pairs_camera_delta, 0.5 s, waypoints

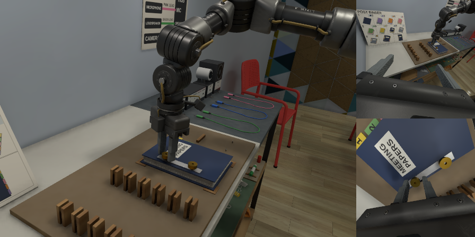R -31 93 708, -8 92 39, 61 35 -71, 34. L 90 96 83, -51 -1 86, 86 -5 50, 110. Base. Camera 419, 9 -92 -38

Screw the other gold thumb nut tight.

R: position x=+0 y=+0 z=+0 rotation rx=+5.3 ry=-57.1 rz=-23.8 | L: position x=+0 y=+0 z=+0 | base forward=+0 left=+0 turn_left=+0.0
